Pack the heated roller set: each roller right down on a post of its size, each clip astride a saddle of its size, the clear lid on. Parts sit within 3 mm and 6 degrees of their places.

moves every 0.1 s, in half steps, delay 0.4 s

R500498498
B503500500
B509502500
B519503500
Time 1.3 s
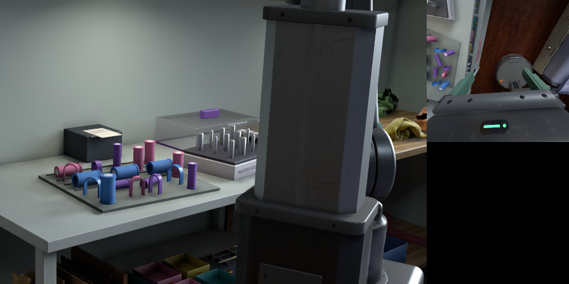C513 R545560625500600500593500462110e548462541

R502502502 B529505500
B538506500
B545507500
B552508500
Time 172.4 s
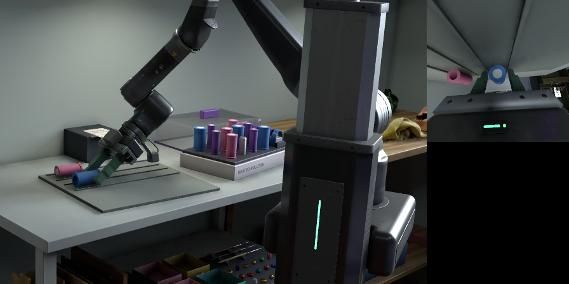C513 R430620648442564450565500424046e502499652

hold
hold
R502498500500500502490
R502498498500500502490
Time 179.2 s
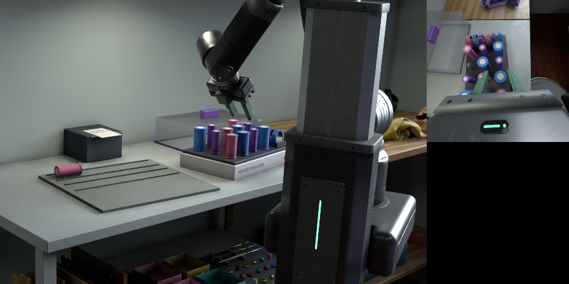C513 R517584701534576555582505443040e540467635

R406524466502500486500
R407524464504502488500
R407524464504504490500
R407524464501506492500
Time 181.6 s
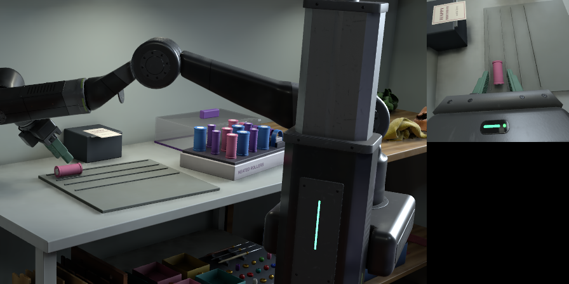C513 R413612662549577542565500424040e471545619

R504500501
R504516501
R504532501
R504536501
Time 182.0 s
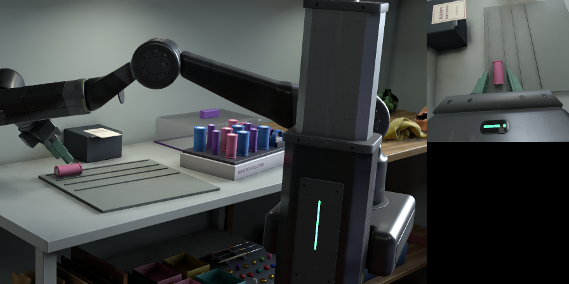C513 R413612662549577542565500424040e471545619

R502530502
R502516502
R504506501
hold
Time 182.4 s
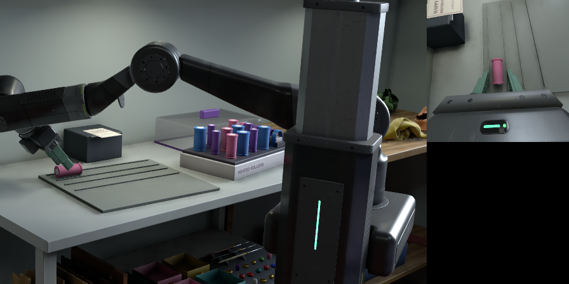C513 R413618662549576542565500424040e471548619

R502498500500500500460
R502498500
hold
hold
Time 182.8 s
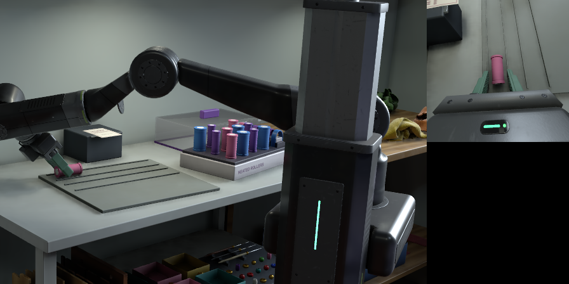C513 R413621662549577542565500424040e471549619

hold
hold
hold
hold
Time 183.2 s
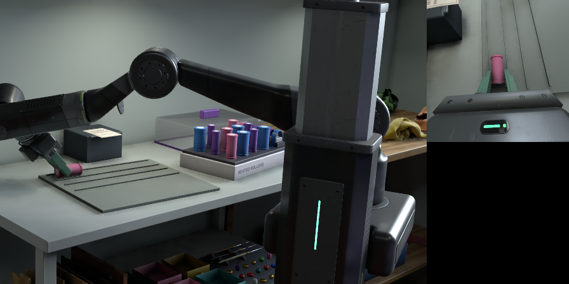C513 R413621662549576542565500424027e471550619

R520480511490500496500
R539464523481498493500
R556458532471498491500
R567462537465498490500
R570462540463500492500
R570464540463500494500
R570466540464500498500
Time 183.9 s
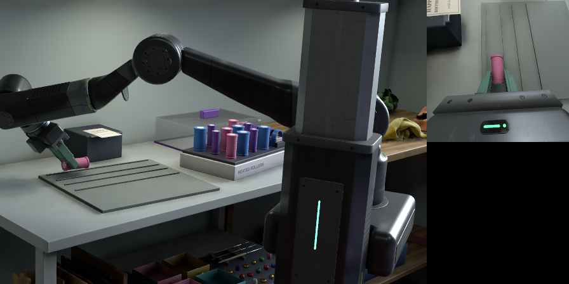C513 R420615666552579533566487426027e473538624

R570468540464502500500
R570468542463502504500
R568468542462504508500
R568466542464504510500
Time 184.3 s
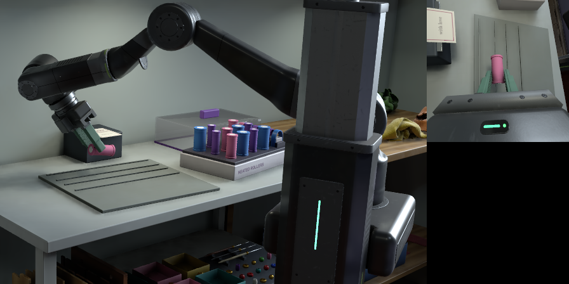C513 R435607675555583510566465433027e481522635

R568466542465504513500
R568466542469506517500
R566466543470506521500
R564466543472506524500
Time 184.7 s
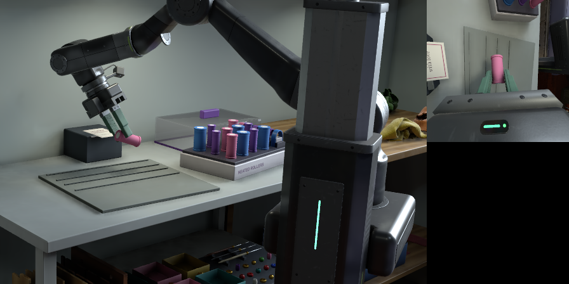C513 R450601684551585485566451444027e491511648

R564468541474508524500
R564468541475508526500
R562466543477508529500
R560466542481510529500
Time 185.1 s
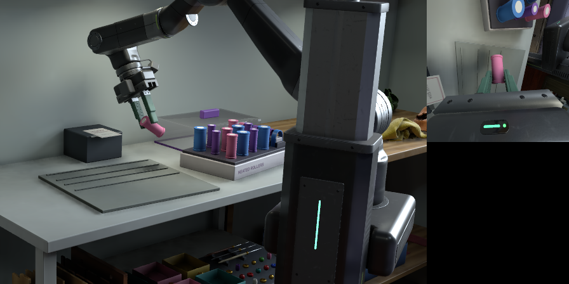C513 R464593694536586463572449453027e504501659

R560468542483510532500
R560468544487510532500
R558466544490512533500
R558468542492512535500
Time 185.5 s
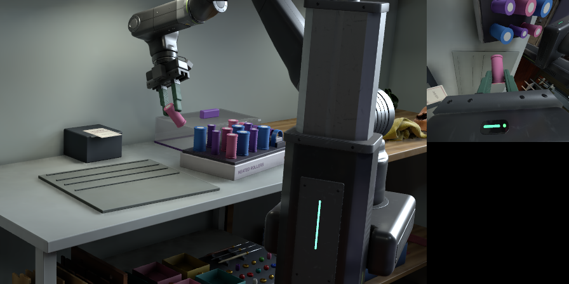C513 R477586703515583447579458456027e518494668

R558470544494510536500
R558476544496512534500
R558484544496514534500
R558502544495514532500
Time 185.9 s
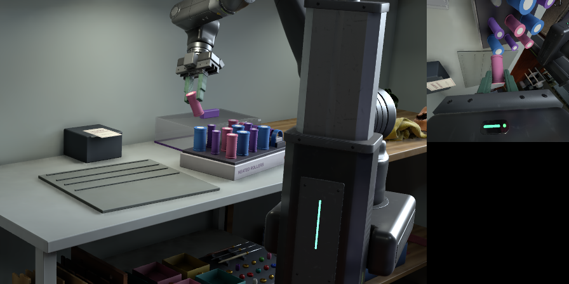C513 R490580713489579440584475452027e533488675

R552520541491512527500
R534534526493508517500
R516540511497504508500
R504532499
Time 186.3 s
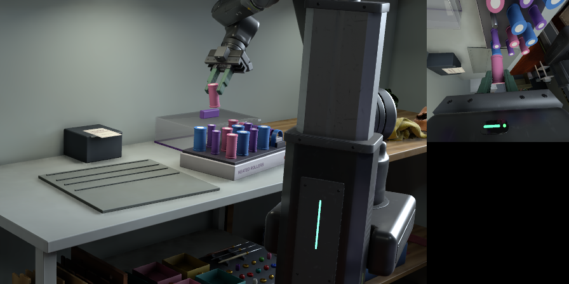C513 R502577723463570439583495444027e546487681

R501522496
hold
hold
R502498498
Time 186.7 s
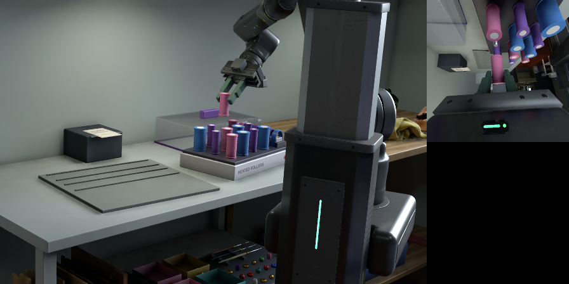C513 R507585727455565438581500441027e549492688

hold
hold
hold
R501498496
R499498496
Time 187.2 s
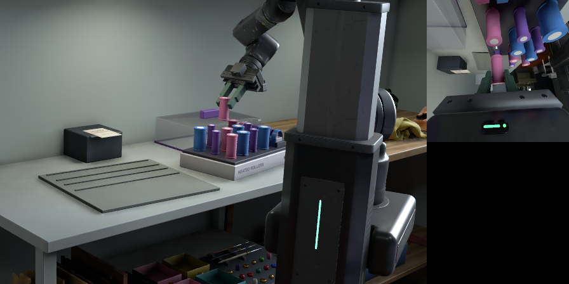C513 R507586727455565438581500441027e549493688

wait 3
R501510496
R501520494500502502500
R501524496
R502524498
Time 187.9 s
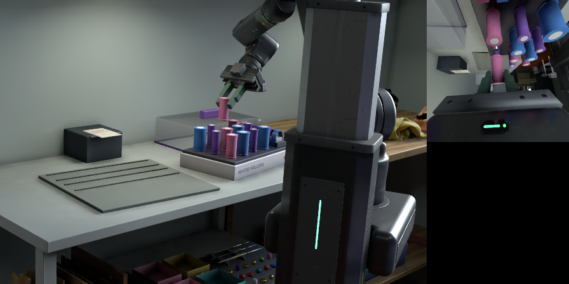C513 R507586727455565438581500441027e549493688

R500528498
R500530498
R503536496
R501540496
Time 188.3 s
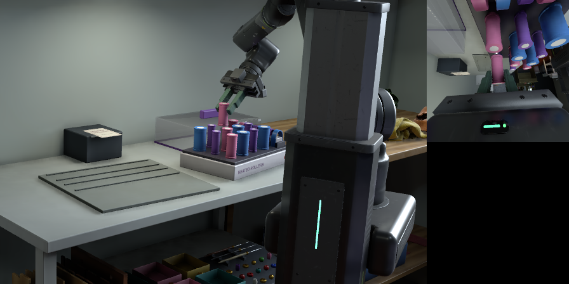C513 R507591727454564439580500440027e548495690

R500536498
R500528498500500498510
R502514498
hold
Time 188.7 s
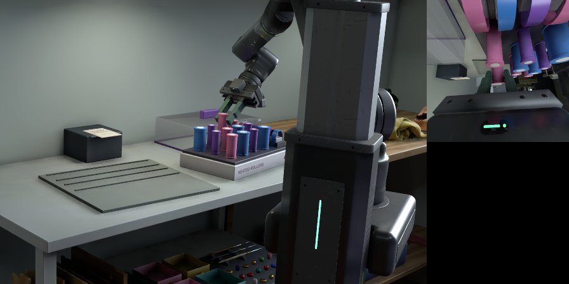C513 R507600727454564439580501440027e547499693

hold
R501500496
hold
R500498498
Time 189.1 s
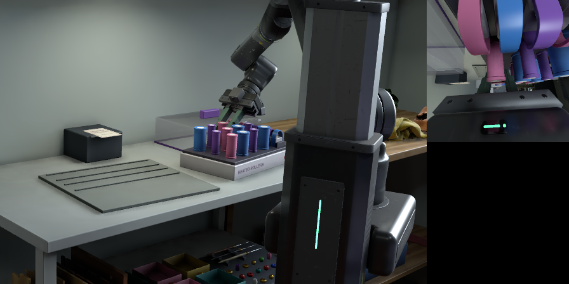C513 R507604727454565439580500440027e546501695

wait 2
R500472498502500500500
R502442498507500497500
R502420502514502490500
R501414508521504483500
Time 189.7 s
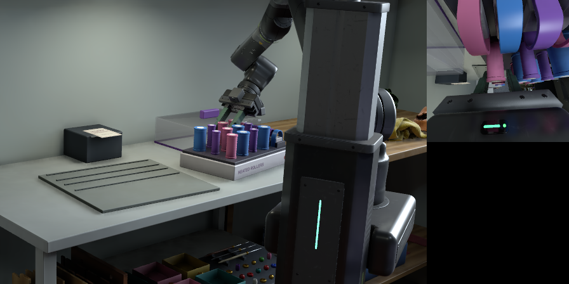C513 R507604727455565439580500440037e546501695

R497430528526506480500
R492456549528506478500
R487482569528506478500
R485498579528506476500
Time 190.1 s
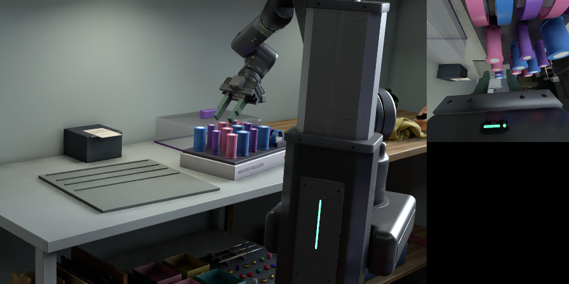C513 R507591727457571444580500439037e548490685

R484510586526506476500
R485516591528506476500
R485524593528506476500
R482526594528506476500
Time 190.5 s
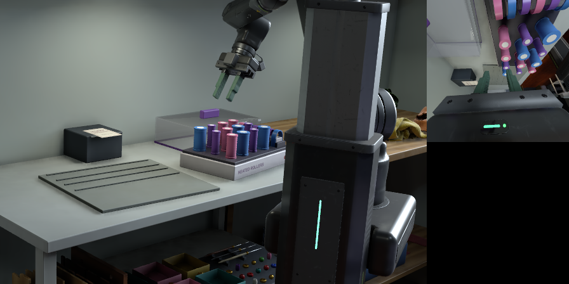C513 R505583740468587463577500436037e544489682

R482528594526506476500
R483530588524506478500
R489530565519504483500
R494528537514502490500
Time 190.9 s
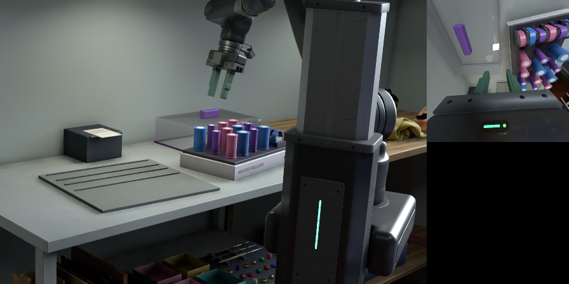C513 R501587760484597482574500432037e536499688

R500522514507500495500
R502518502502500498500
R502510498
hold
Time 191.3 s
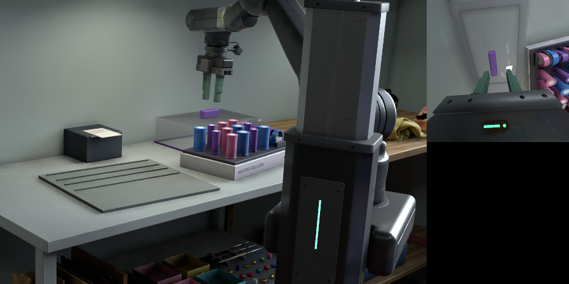C513 R497593777498600498571500430037e530511694

hold
hold
R498512498
R498526498
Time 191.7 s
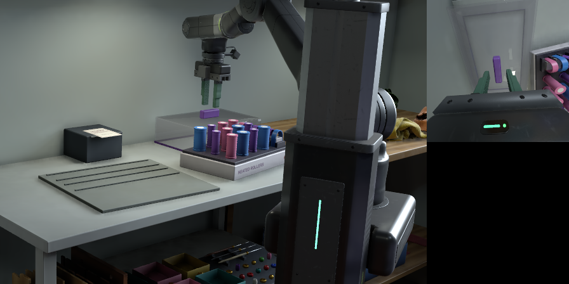C513 R497597778500600500571500430037e529513695

R498532498
R500524498
R500512498
hold
hold
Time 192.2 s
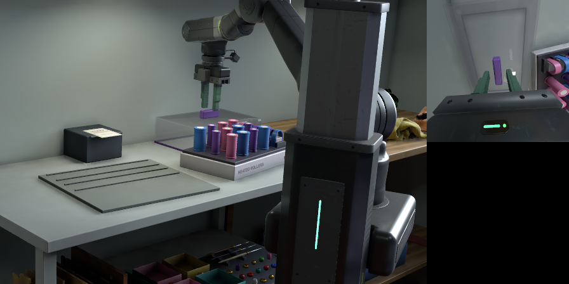C513 R497601778500600500571500430037e528515696

R502498498500500500463
hold
hold
hold
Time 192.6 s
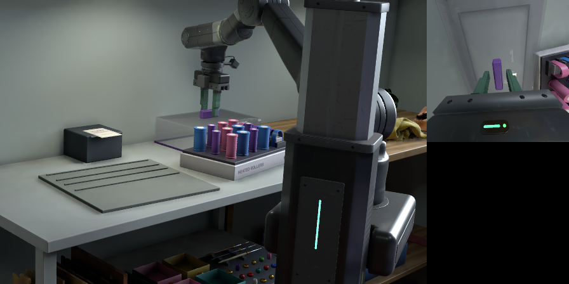C513 R497604779500600500571500430037e528515696

hold
hold
hold
hold
R500472498
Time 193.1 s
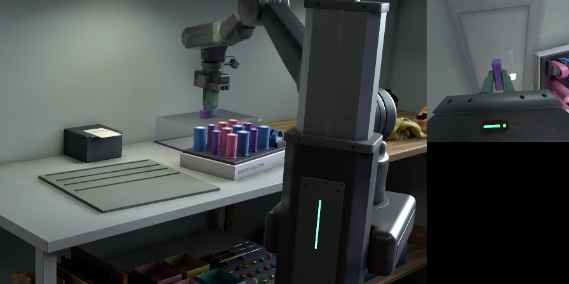C513 R497604779500600500571500430018e528516696

R501444496
R501416492
R505402485
R511400471500498500500
R517408456500496500500
R522424439500496500500
R527438423500496500500
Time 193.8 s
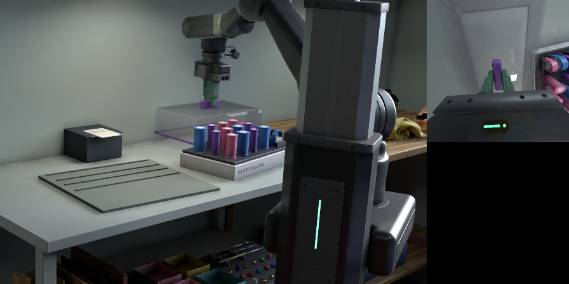C513 R497591778500600500571500430018e530509693

R531458412500494500500
R533474408500492500500
R536486407500492500500
R536490405498494500500
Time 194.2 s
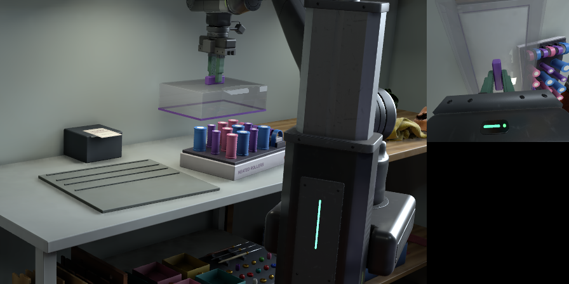C513 R501573767500600500573500432018e536492681

R534492402498494500500
R534496404500494500500
R533498408500494498500
R532502416498494500500
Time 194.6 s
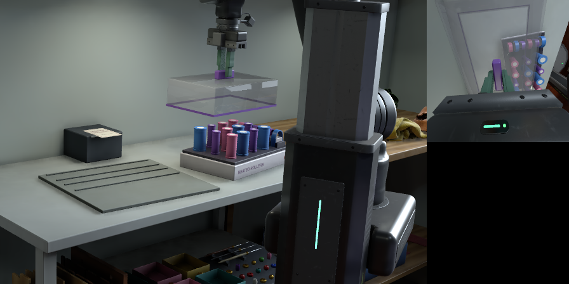C513 R509569747500600500577501436018e544477665

R522508439498496500500
R514514466500498500500
R506516487
R503512494
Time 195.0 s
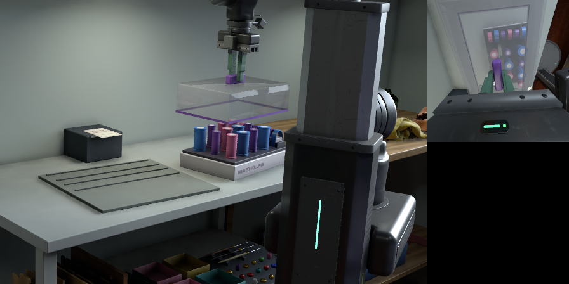C513 R516569727500600500580500440018e551468650

R502506498
hold
hold
R500496498
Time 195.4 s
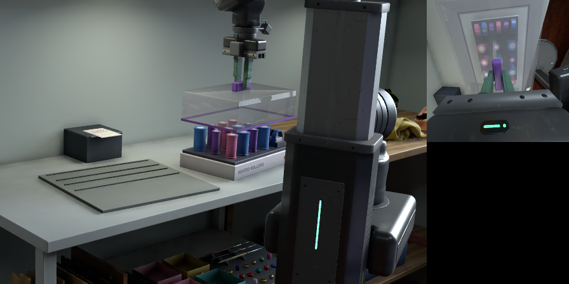C513 R518573721500600500581500441018e552467648

R500498498
R500510500498498500500
R502524500
R502536500
R502542498
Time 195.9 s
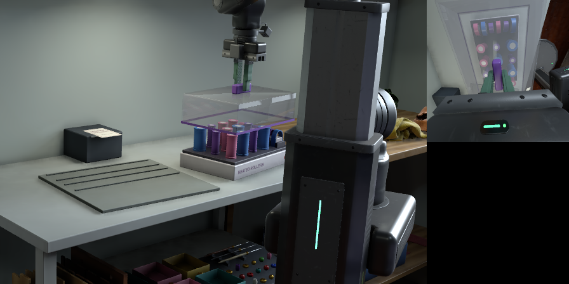C513 R518574721500600500581500441018e552467648

R502548498
R500548498
R500540498
R503532496
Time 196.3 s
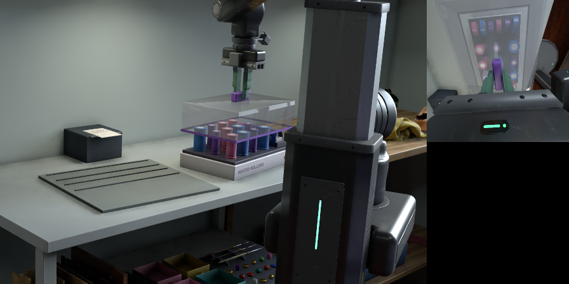C513 R518582721500600499581499441018e549469652

R503524496
R502518498
R500510498
hold
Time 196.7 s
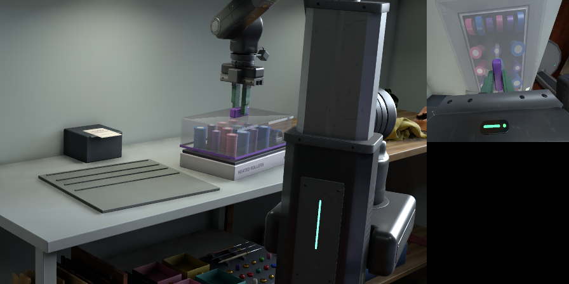C513 R518592721500600499581499441018e546472657

hold
R500500498
R500500498500500500519
hold
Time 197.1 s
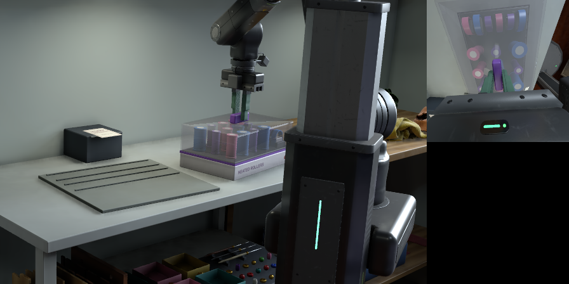C513 R518594721500600499581500441018e545473658

hold
hold
hold
hold
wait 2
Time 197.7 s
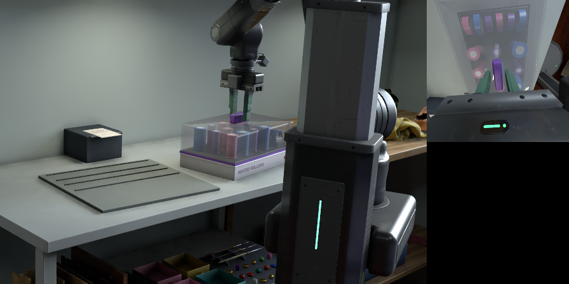C513 R518594721500600499581500441037e545473658

R502478498
R504456499
R512440490
R522432477
R537434462
R551446450
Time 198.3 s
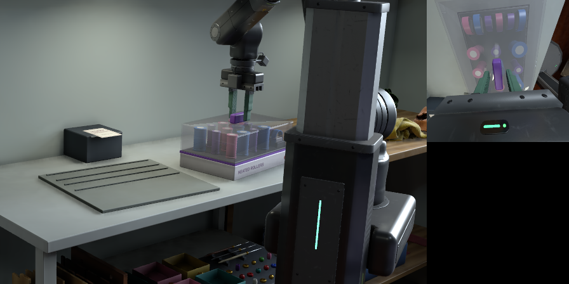C513 R518591721500600499581499441037e547471656

R553454448
R548460453
R536470463
R524480476
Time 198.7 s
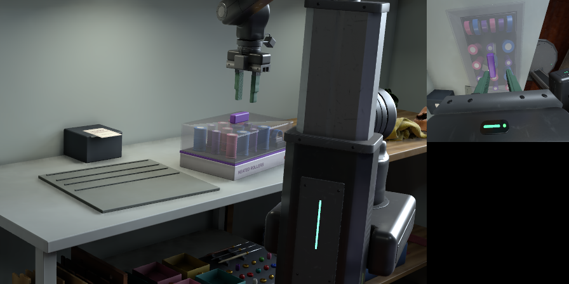C513 R524577715500600500581500441037e556464644

R512490488
hold
hold
hold
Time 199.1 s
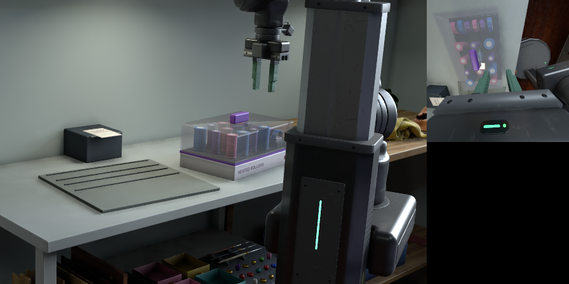C513 R534570706500600500581500441037e564461634

hold
R502500500
hold
hold
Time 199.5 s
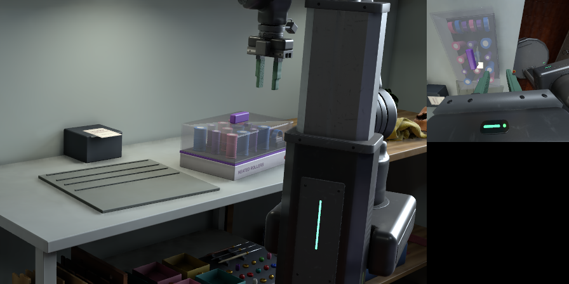C513 R534569705500600499581500441037e564460633

hold
hold
hold
hold
